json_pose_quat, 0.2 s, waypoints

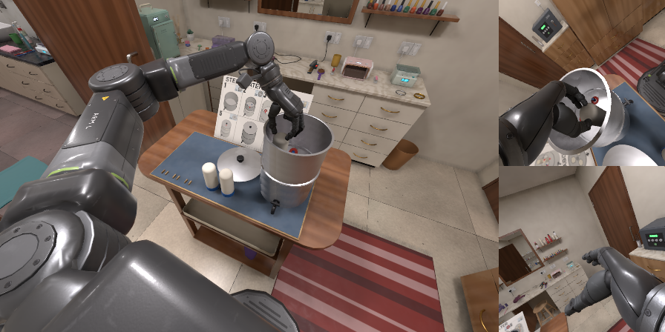R 283 -369 1372, 75 60 -30, 67 -67 32, 96, tips 15 -12 123, 21 106 124, 4 106 125, -13 107 122, -28 104 102. L 498 204 1116, 0 1 -100, -7 100 1, 29, tips 16 -25 124, 24 -67 125, 7 -70 125, -10 -41 60, -21 -41 54. Base. Head 30 48. Camera 61 72 1472, 58 32 -75, 50 -87 2
{"right": {"position": [0.283, -0.369, 1.372], "rotation": [0.099, -0.704, -0.391, -0.585], "gripper": 0.096, "thumb": [0.015, -0.012, 0.123], "index": [0.021, 0.106, 0.124], "middle": [0.004, 0.106, 0.125], "ring": [-0.013, 0.107, 0.122], "little": [-0.028, 0.104, 0.102]}, "left": {"position": [0.498, 0.204, 1.116], "rotation": [0.002, 0.033, -0.999, -0.007], "gripper": 0.029, "thumb": [0.016, -0.025, 0.124], "index": [0.024, -0.067, 0.125], "middle": [0.007, -0.070, 0.125], "ring": [-0.010, -0.041, 0.060], "little": [-0.021, -0.041, 0.054]}, "base": [0.000, 0.000, 0.000], "head": [0.522, 0.839]}

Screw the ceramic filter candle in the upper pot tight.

{"right": {"position": [0.281, -0.368, 1.373]}, "left": {"position": [0.497, 0.203, 1.118], "rotation": [0.001, 0.265, -0.964, -0.001], "thumb": [0.016, -0.024, 0.124], "index": [0.024, -0.069, 0.125], "middle": [0.007, -0.069, 0.125], "ring": [-0.010, -0.041, 0.062], "little": [-0.021, -0.040, 0.056]}}
